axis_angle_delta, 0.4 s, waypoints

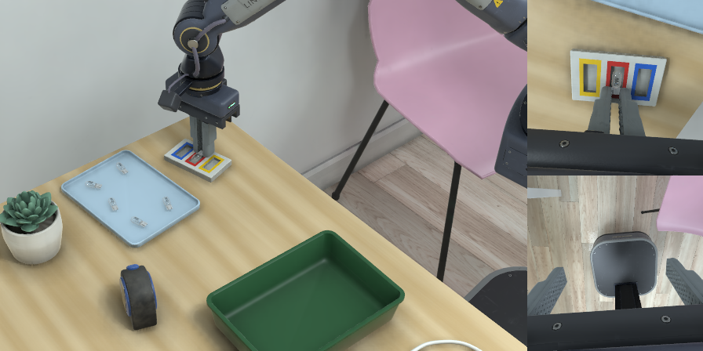R 444 33 273, 0 0 -100, 0 -100 0, 110. L 510 489 23, 0 0 -100, 99 15 0, 8. Camera -302 1243 917, 51 -56 -65, -73 -68 2

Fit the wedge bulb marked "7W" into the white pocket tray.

right position: 0.0 0.0 0.0; rotation: 0.73 -0.68 -0.07 0.1
left position: 0.0 0.0 0.1; rotation: 0.81 -0.58 0.00 0.4; gripper: 2.3
